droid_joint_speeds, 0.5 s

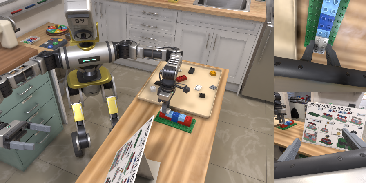R joints 94 46 -87 48 -9 66 -101, 639 -246 214, 40 91 -7, 87 -36 33, 110. L joints 94 54 -80 89 -88 103 81, 481 306 61, 1 -1 -100, 72 -70 1, 31. Torso joints 230. Base. Camera 1235 -91 818, -75 25 -61, 31 95 1

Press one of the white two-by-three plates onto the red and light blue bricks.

[0.00, 0.01, 0.00, 0.01, 0.00, 0.00, 0.00, 0.00, 0.03, -0.01, 0.01, 0.00, 0.01, 0.03, 0.01, 1.00, 0.000, 0.000, 0.000, 0.000]
